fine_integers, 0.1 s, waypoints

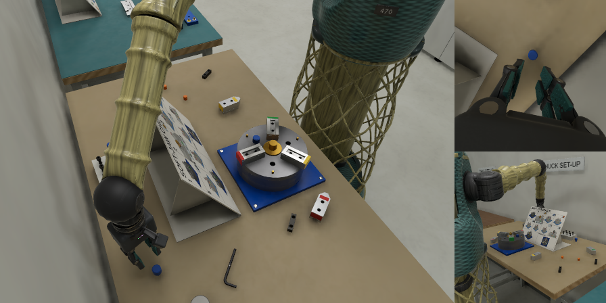R 935 -453 89, 0 1 -100, 88 -48 -1, 35. Base. Camera 1194 -179 832, -62 -18 -76, -28 96 1
93508,-45290,8874,-26970,-15982,-8,3467,0,0,0

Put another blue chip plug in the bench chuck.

92424,-44807,8071,-29136,-11538,51,3467,3,0,-2
